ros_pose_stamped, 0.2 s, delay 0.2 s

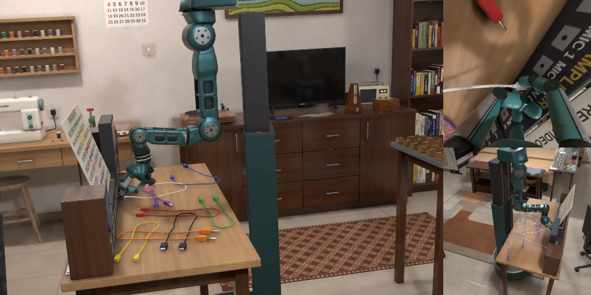R 406 74 35, 56 12 -82, 80 18 57, 20, tips 0 29 106, 10 6 149, -12 7 150. Base. Camera -52 1838 628, 5 -97 -23, -100 -4 -5
pose: {position: {x: 0.4063, y: 0.0743, z: 0.0352}, orientation: {x: 0.598, y: 0.744, z: 0.233, w: 0.189}}
gripper: {position: 0.0199}
thumb: {thumb_x: 0.0000, thumb_y: 0.0290, thumb_z: 0.1057}
index: {index_x: 0.0104, index_y: 0.0060, index_z: 0.1490}
middle: {middle_x: -0.0119, middle_y: 0.0069, middle_z: 0.1498}
base: {forward: 0.0000, left: 0.0000, turn_left: 0.000}

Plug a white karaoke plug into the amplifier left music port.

pose: {position: {x: 0.4082, y: 0.0753, z: 0.0355}, orientation: {x: 0.597, y: 0.744, z: 0.235, w: 0.190}}
gripper: {position: 0.0190}
thumb: {thumb_x: 0.0000, thumb_y: 0.0289, thumb_z: 0.1058}
index: {index_x: 0.0149, index_y: 0.0085, index_z: 0.1471}
middle: {middle_x: -0.0160, middle_y: 0.0089, middle_z: 0.1479}
